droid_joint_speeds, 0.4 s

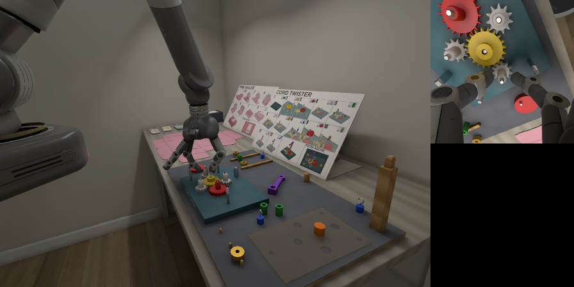R joints 32 33 13 124 -24 28 -121, 470 -147 75, 1 0 -100, -33 95 0, 26, tips 0 -26 176, 30 122 159, 0 23 178, -30 123 158. Torso joints 805. Base. Camera -63 -547 374, 79 52 -32, 53 -85 -8

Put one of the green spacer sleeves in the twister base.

[0.10, -0.10, 0.17, -0.23, -0.05, 0.44, -0.36, 0.83, 0.000, 0.000, 0.000, 0.000, 0.004, -0.004, 0.000, 0.000, 0.000, 0.000, 0.003, -0.003, 0.000, 0.000, 0.000, 0.000]
